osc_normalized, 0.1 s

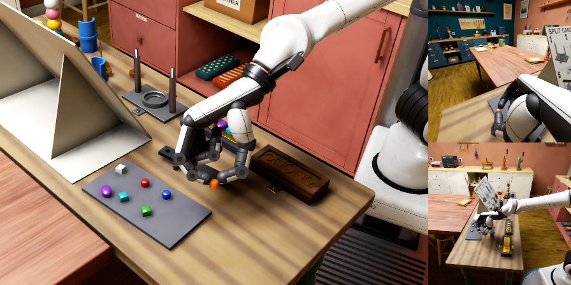R 543 -317 868, 52 29 -81, 48 -88 0, 1, tips 25 50 155, 26 80 157, 9 63 93, -14 59 83, -31 58 75. Camera 1126 -75 1448, -73 -31 -61, -43 90 6

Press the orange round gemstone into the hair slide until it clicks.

[-0.054, 0.055, 0.036, 0.043, -0.063, 0.069, 1.00, 0.000, 0.000, 0.000, 0.000, 0.000, 0.000, 0.000, 0.000, 0.000, 0.001, 0.003, -0.008, -0.006, 0.004, -0.001]
